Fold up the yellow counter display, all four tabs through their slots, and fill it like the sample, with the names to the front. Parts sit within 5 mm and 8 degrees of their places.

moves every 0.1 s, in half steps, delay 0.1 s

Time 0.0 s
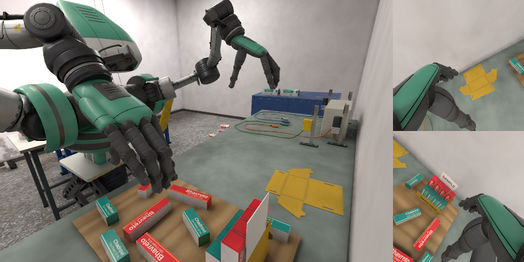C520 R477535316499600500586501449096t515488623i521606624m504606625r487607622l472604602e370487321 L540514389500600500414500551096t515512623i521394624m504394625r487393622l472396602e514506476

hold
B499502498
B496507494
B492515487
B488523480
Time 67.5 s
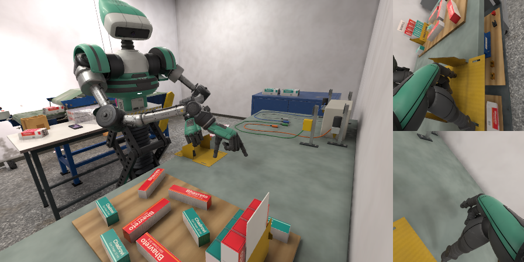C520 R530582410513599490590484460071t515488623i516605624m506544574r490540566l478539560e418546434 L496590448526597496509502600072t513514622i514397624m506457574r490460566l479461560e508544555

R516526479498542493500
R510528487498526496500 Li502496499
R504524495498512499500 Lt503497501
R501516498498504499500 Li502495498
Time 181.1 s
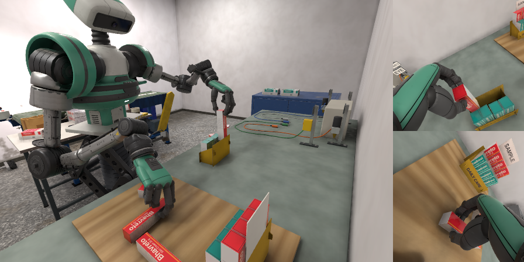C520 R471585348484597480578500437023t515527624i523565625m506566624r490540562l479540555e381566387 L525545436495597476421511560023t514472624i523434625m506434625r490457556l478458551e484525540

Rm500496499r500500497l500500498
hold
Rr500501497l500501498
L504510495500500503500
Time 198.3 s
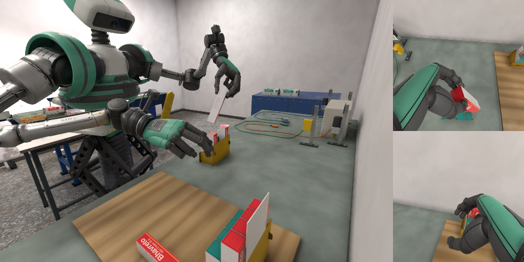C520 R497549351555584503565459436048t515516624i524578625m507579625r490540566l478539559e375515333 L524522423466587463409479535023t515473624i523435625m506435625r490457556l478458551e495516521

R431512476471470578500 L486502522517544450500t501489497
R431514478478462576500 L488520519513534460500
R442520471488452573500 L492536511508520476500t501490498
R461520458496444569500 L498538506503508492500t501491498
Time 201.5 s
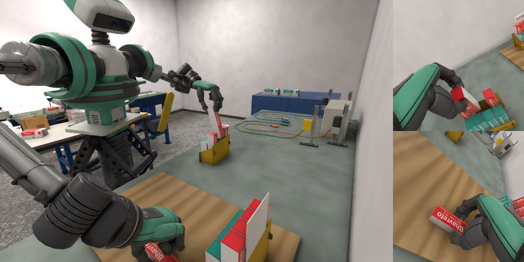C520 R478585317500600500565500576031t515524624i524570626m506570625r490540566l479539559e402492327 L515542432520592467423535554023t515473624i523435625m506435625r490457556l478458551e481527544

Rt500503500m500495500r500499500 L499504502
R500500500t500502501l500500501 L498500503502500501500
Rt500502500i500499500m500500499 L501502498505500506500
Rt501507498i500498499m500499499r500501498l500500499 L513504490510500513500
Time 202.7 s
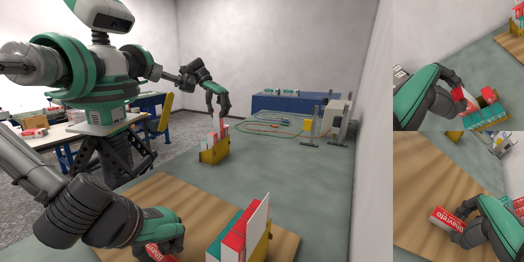C520 R478585317500600500565500576023t515527624i524566625m507566625r490540560l479539554e402492327 L520545428501598481419512557023t515473624i523435625m506435625r490457556l478458551e488524533

hold
L505514496502500504500
Ri499495499r500501499l500501499 L510534493504500511500
L509552492507500508500
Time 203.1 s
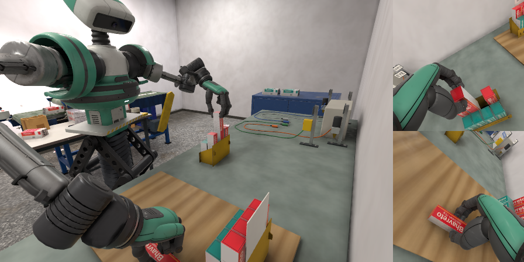C520 R478585317500600500565500576023t515527624i524566625m507566625r490540558l479540552e402492327 L520547428499598482419510557023t515473624i523435625m506435625r490457556l478458551e489525532

L502560494506500502500
Rr499501499l500501499 L497554498507500498500
L497542500506500495500
L500526500
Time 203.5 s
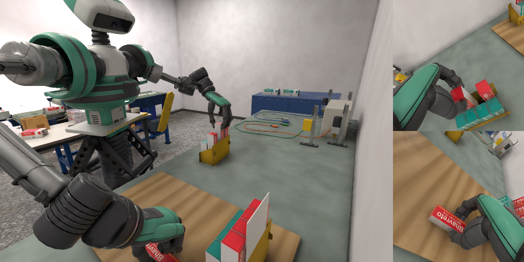C520 R478585317500600500565500576023t515527624i523566625m507566625r490542557l478542551e402492327 L521558427498599487418505558023t515473624i523435625m506434625r490457556l478458551e487529530

Rr500502499 L502516501
L502510501
L500510503t500491498
R500486503 Lt500496499i500502499m500502499
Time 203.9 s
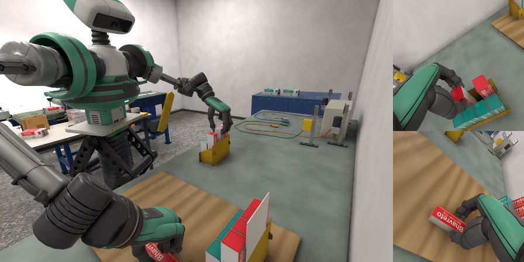C520 R478585317500600500565500576023t515527624i523566625m507566625r490543556l478542551e402492327 L521562427499599488419506558023t515473624i523435625m506434625r490457556l478458551e487530531

R502466507 Lt500501500i500499500m500499500
R507446520501506498500 Lt500501500
R511432538504512495500 L500496500t500501500i500498500m500498500
R519426564507526488500 L500494500t500502500i500497500m500498500
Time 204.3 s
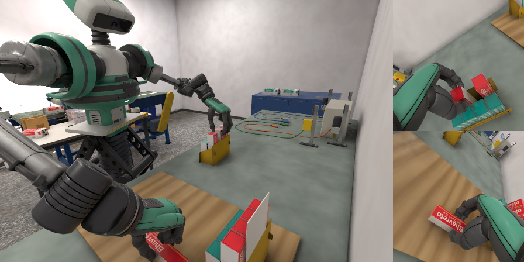C520 R479577320501600501567499574023t515527624i523566625m507566625r490543556l478542551e395491327 L521563427499599488419506558026t514475624i523434625m506433625r490457556l478458551e487530531

R527428588510540480500 L499492502t500503500i500496500m500497500
R536436605513550472500 L497480500m500497500
R540444610514554471500 L499464502t500501500r500501502l500500503
R535458596512550474500 L502456501496498505500t501506500i500494500m500493500r500502506l501502505
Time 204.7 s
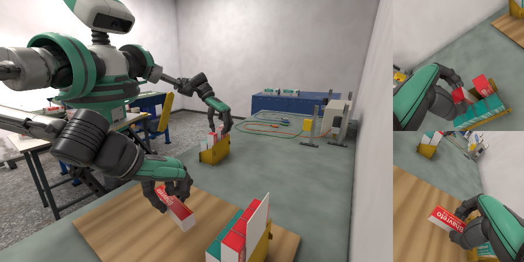C520 R486563338517598504584483552023t515528624i523566625m507566625r490543556l478542551e377504330 L521560427499599488419506558033t514477624i523430625m506430625r490457556l478458551e487528531

R527470578511540478500 L503460502492492514500t501507500i500492500m500492500r500502504l501503506
R524478565509534482500 L506464502488490519500r500502506l500501503
R522482561508530483500 L506466502487488518500r500501505l500500502e504488505
R522484557508528486500e511508498 L508472503484486521500l500500502
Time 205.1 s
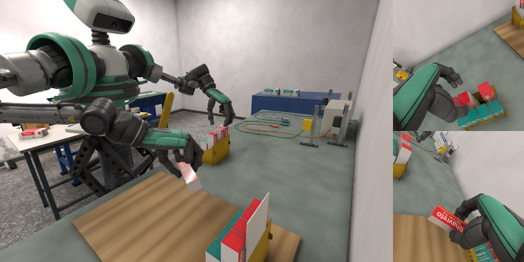C520 R493557354532595504591468525023t515528624i523566625m507566625r490543556l478542551e373507331 L521552428491598482415502553047t515484624i523422626m506422625r490460562l478460557e488526531

R527486550508528486500e518526499 L508478506484484525500
R532486544506528485500e523546502 L508484506481482528500r500500501
R532486544506526485500e522572511 L508482506481482528500l500500501
R537484550508528483500 L509482504478480533500
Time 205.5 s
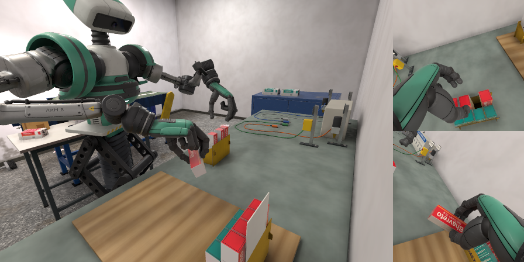C520 R498554364542591501590458506023t515528624i523566625m507566625r490543556l478542551e378516332 L522547428477592468410492543048t515484624i523422625m506422625r490460566l478460558e488527533

R552484567509534482500t500511497i500495499m499496499 L511482506472474541500
R562482587508540479500 L512486507466468549500l501501501
R554478608510544477500 L512490507461464556500
R534476621509546474500e589636652 L511492506457462560500
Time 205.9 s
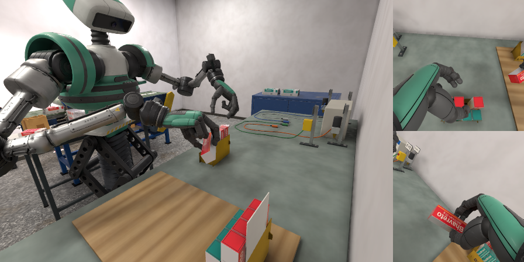C520 R509551378554584494582447480023t515528624i524566625m506566625r490543556l478542551e393549351 L524543428460573444409471529048t515484624i523422625m506422625r490460566l479461560e484531535

R507476613509546474500e565596646 L508494503455460564500
R488476596510542477500e542564627 L502498497456460562500
R490480570508530483500 L497502490461466556500
R500484547503520490500 L492506484468472546500
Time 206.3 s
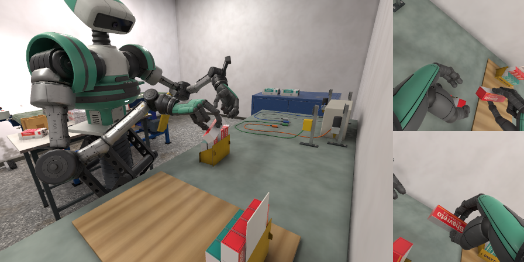C520 R511545399563575483562437453023t515528624i524566625m506566625r490543556l478542551e404564377 L525541427456531416422440518048t515484624i523422625m506422625r490460566l479461560e477538538

R505490524501510496500 L490508480478480533500
L488506479486486522500
L491502486
hold
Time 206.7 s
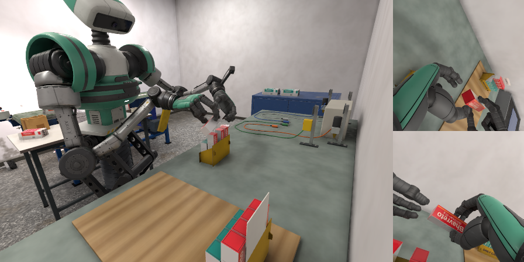C520 R512544404564574479557436449023t515528624i524566625m506566625r490543556l478542551e407566381 L524541423464509407434427518048t515484624i523422625m506422625r490460566l479461560e474543537

L498500499
hold
L501502498500500500500
R500500500 L495504486500496503500
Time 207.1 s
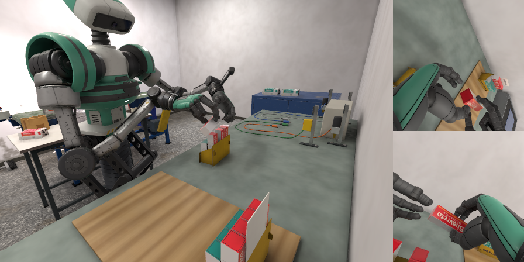C520 R512544403564574479557436449023t515528624i524566625m506566625r490543556l478542551e407565381 L523542423464509407434427518048t515484624i523422625m506422625r490460566l479461560e474543537

L488508473499494504500
L485510464
L486510465502498501500t500498500i500503500m500503500
L490506473t500492500i500508500m500508500
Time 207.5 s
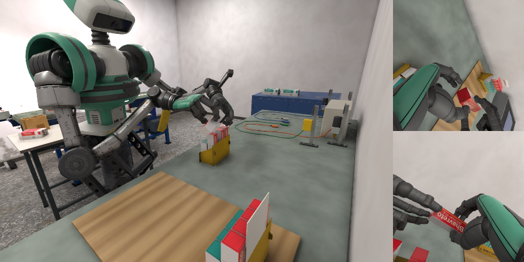C520 R512544403564574479557436449023t515528624i524566625m506566625r490543556l478542551e407566381 L521543417466509406435426516047t515484624i523422626m506422625r490460566l479461560e474545533

L493502480t500489500i500512500m500512500
L496500489t500489500i500511500m500511500
Lt500498500i500502500m500501500l500500499
Lt500496499i500501499m500500499r500499498l500500498
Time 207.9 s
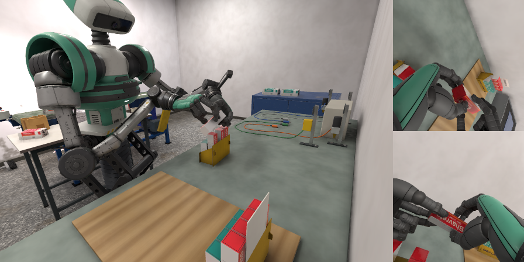C520 R512544403564574479557436449023t515528624i524566626m506566625r490543556l478542551e407565381 L520544414467509406435426516026t515475624i523433626m506433626r490460566l479461560e475545531

Lt501492498i500502499m500502498r500500497l501500497
Lr500500497
Lt500491498i499505499m500505499r500500497l501499497
Lr500500497
Rt501508498i499496499m500496499 L500500500i499505499r500500497l500500498
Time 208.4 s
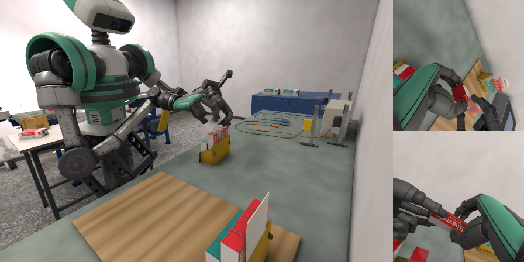C520 R512544403564574479557436449023t515528624i524566626m506566625r490543556l478542551e407565381 L520544414467509406435426516024t515473624i523434625m506434625r490460561l479460555e475545531

Rt500503500i500499500m500499500 Lt501491498i500505499r500500497l500500498
R497498500t500499500i500501500m500501500 Lt501490498l500500498
R497496500t500499500i500501500m500501500 Lm500504499r500499497l500499498
R496494502t500499500i500502500m500502500
R492490504t500498500i500503500m500503500
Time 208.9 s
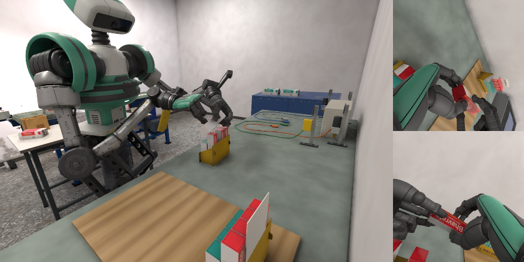C520 R512543403564574479557436449027t515526624i524567626m506568625r490543556l478542551e407566381 L520544414467509406435426516024t515473624i524434625m507434625r490459558l479460553e475545531

R486484505t500494500i500506500m500506500r500499501l500499501 Li499505499r499499499l500499499
R475474506t500490500i500510500m500509500r500499502l500500503
R469464504r500498506l500499504 L500498503
R482462477r500499504l501497504 L504490511501502496500r500499499l500499499
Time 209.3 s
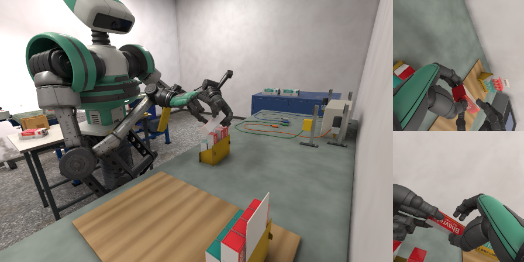C520 R508539404564574479557436449042t514519624i524576626m506575626r490542557l478541553e406566382 L520544414467509406435426516023t515472624i523434625m507434625r490458557l478459552e474545531

R505466444500498503500m500502500r500498506l501498505 L510482520506506489500
R530470407500492513500r500499505l500500503e521480448 L510468523514516478500
R543474387500486523500l500500503e530470433 L510460520524524465500
R526476372501482528500e518464423 L506448515532534451500
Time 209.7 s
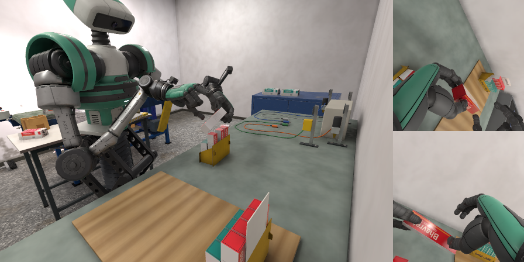C520 R510533392561577482563439451048t514515624i524579626m506578626r490540564l478540558e410562373 L521540418461519410428432516023t515472624i523434625m507434625r490458556l478458551e479540533

R494484368502478531500r500500501e493462420 L502442514536540442500
R454490378502474537500l501500501e470460420 L494440511538542439500
R424494398503472542500 L492444507538542439500
R398502436503468550500 L490448503538542439500
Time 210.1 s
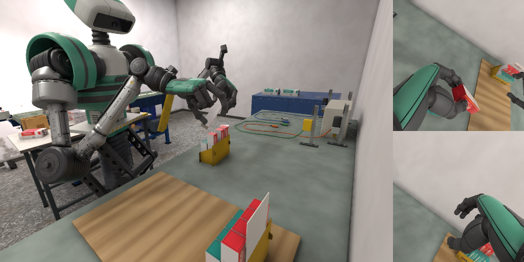C520 R506531366542590491583458462048t514515624i524579626m506578626r490540566l479539559e406554358 L522530421455557432412460525023t515472624i523434625m507434625r490458556l478458551e488527530

R387516470502464554500 L488456503537542440500
R398528499502466551500 L486462502537542440500
R421536516503472542500e464470465 L486474499537540440500
R450542517503482530500e461478476 L487492498532536447500
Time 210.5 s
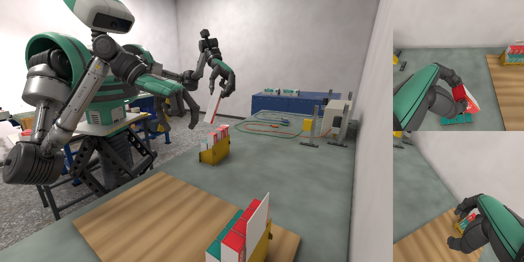C520 R484535361510599499598490484048t514515624i524579626m506578626r490540566l479539560e398549350 L520523423471588463411490545023t515472624i523434625m507434625r490458556l478458551e494516525

R474542511502492517500 L487508498527530458500
R491528506 L493526500516516475500
L497534500
R502502501 L500526503
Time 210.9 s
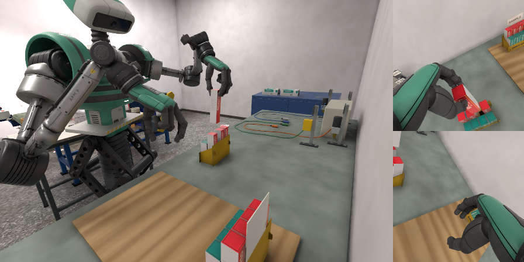C520 R478541363500600500599500489048t514515624i524579626m506578626r490540566l479539560e393548349 L518526423491598482419503559023t515472624i523434625m507434625r490458556l478458551e495515524

hold
hold
hold
L498500499
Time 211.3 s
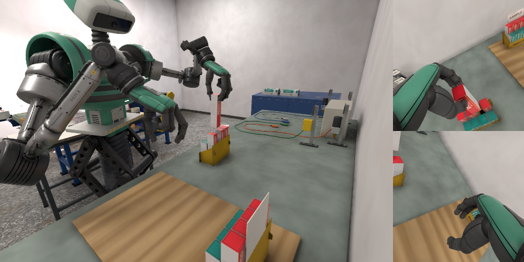C520 R479542363500600500599500489048t514515624i524579626m506578626r490540566l479539560e393548349 L519528423490598481419503559023t515472624i523434625m507434625r490458556l478458551e495515525

hold
hold
R500498503
hold
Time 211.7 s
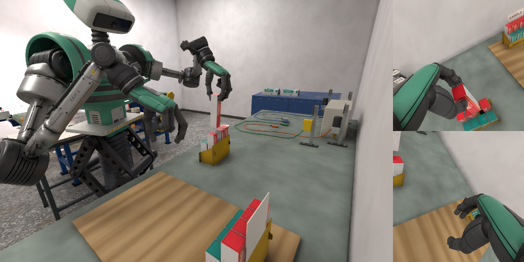C520 R479541363500600500599500489048t514515624i524579626m506578626r490540566l479539560e393548349 L518528423490598481419503559023t515472624i523434625m507434625r490458556l478458551e495516525

hold
hold
L503504510490500503500
L505508516481498506500
L509512522474496508500e475522554
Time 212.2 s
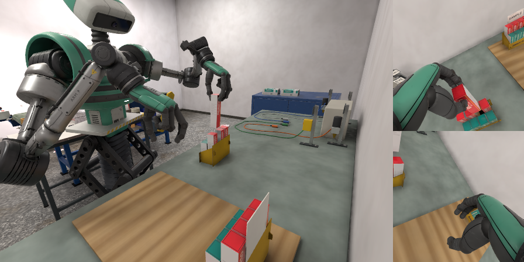C520 R479541363500600500599500489048t514515624i524579626m506578626r490540566l479539560e394548349 L519529424489597477419505559023t515472624i523434625m507434625r490458556l478458551e493518528

L507512520474498508500
L505514514484498505500
L501514506
L503510502
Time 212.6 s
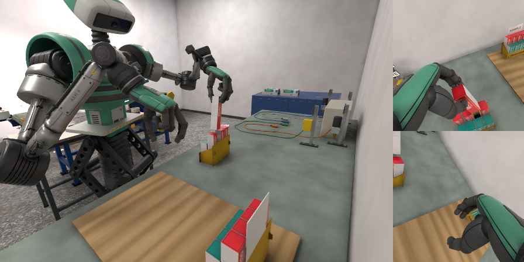C520 R479541364500600500599500489048t514515624i524579626m506578626r490540566l479539560e394548349 L520531427486592464418509556023t515472624i523434625m507434625r490458556l478458551e489521536

L505506506
L504502505504500498500
L498502499508500496500
L491508488512500491500
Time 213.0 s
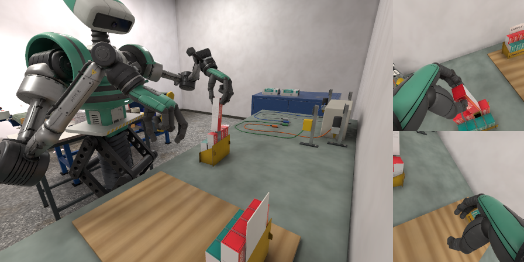C520 R479541364500600500599500489048t514515624i524579626m506578626r490540566l479539560e394548349 L520532428486593465418509556023t515472624i523434625m507434625r490458556l478458551e489521535

L487516480517500488500
L484522478520500487500m499505498r500499500
L486522479517500488500
L490530487510500493500
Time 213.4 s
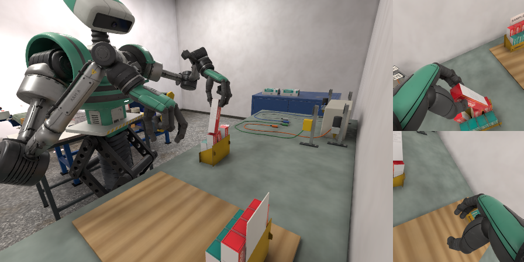C520 R479541363500600500599500489048t514515624i524579626m506578626r490540566l479539560e394548349 L518535424494597476419509557023t516472624i523434625m506434625r490457556l478458551e492520529

L494536495
L497542500
L499542502
L498530499
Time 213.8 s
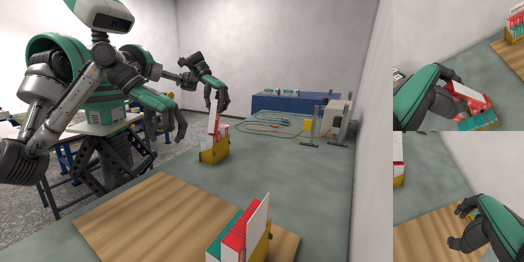C520 R479541364500600500599500489048t514515624i524579626m506578626r490540566l479539560e394548349 L517541424496598479419510558023t516472624i523434625m506434624r490457556l478458551e491523530

L498516499
hold
hold
L500504500
L500502503
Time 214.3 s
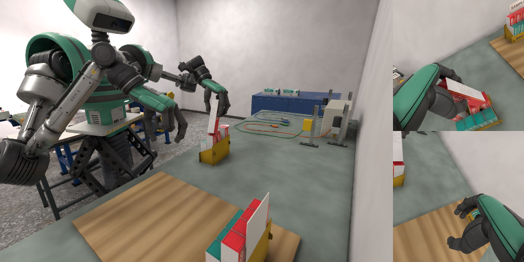C520 R479541364500600500599500489048t514515624i524579626m506578626r490540566l479539560e394548349 L517543424496598478419510558023t516472624i523434625m506434624r490457556l478458551e490523530

L504500505
L507500510
L511500516
L513498520
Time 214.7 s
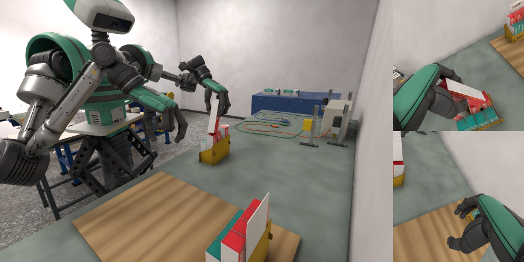C520 R479541363500600500599500489048t514515624i524579626m506578626r490540566l479539560e394548349 L518543425496598479419509558023t516472624i523434625m506434624r490457556l478458551e490523531

L511500518
L509500514
L507494510t499491498
L507488508
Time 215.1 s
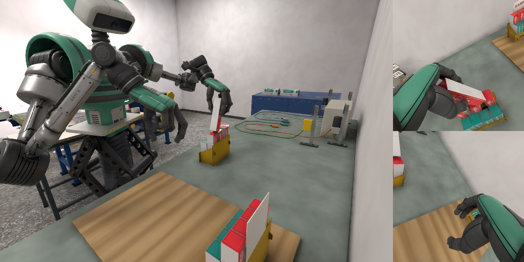C520 R479541364500600500599500489048t514515624i524579626m506578626r490540566l479539560e394548349 L520543428496598479419509558023t516472624i523434625m506434624r490457556l478458551e489522534

L510480513504500498500
L516474519508500493500
L525474534513500490500
L535480546517500488500e502470521
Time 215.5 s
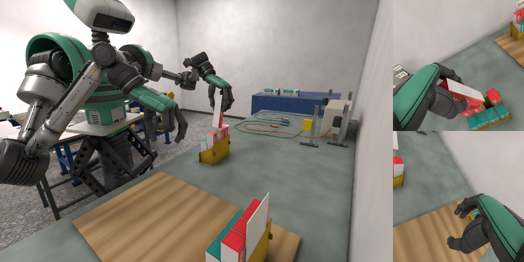C520 R479541363500600500599500489048t514515624i524579626m506578626r490540566l479539560e394548349 L523539431499598482419510558023t515473624i523434625m506434624r490457556l478458551e490519535

L545486556517502488500
L549498562517502488500
L546514565517500488500
L543530562518500486500
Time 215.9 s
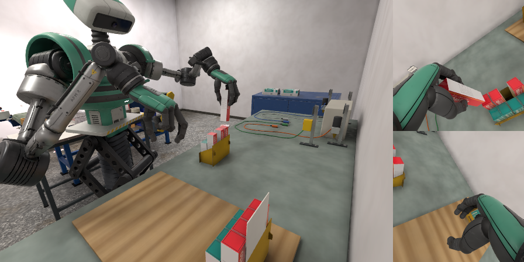C520 R479541363500600500599500489048t514515624i524579626m506578626r490540566l479539560e394548349 L533537444508600494420510560023t515473624i523434625m506434624r490457556l478458551e488515541

L534554548518500486500
L522574531517500488500
L511586516510500493500
L506586509
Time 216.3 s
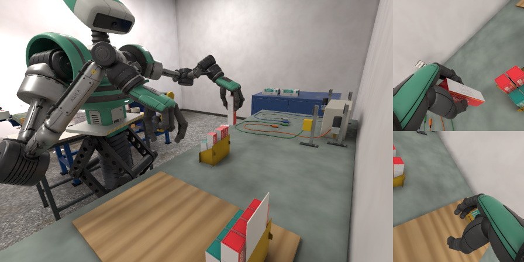C520 R479541364500600500599500489048t514515624i524579626m506578626r490540566l479539560e394548349 L539549453516598506421509561023t515473624i523434625m506434624r490457556l478458551e485518545

L502578504
L499566502e489516504
L500550500
L500536500
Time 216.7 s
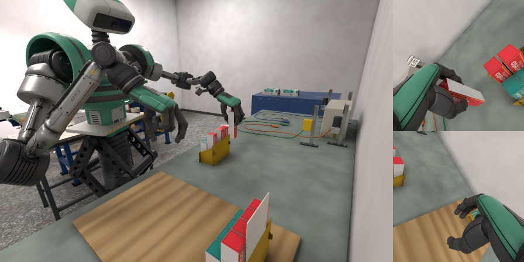C520 R479541364500600500599500489048t514515624i524579626m506578626r490540566l479539560e394548349 L539564454517598507421509561023t515473624i523434625m506434624r490457556l478458551e483522546

L498520499
hold
hold
hold
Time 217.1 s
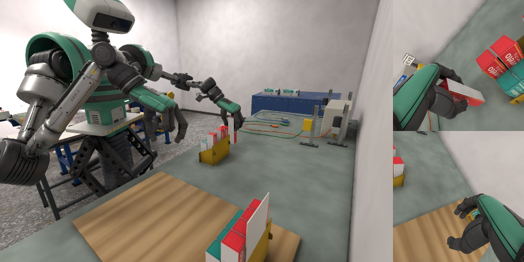C520 R479541363500600500599500489048t514515624i524579626m506578626r490540566l479539560e393548349 L539568454517598507421509561023t515473624i523434625m506434624r490457556l478458551e482523546

hold
L500508503499496502500
L502518504499494504500
L502522504m500504500
L502520501
L500516500
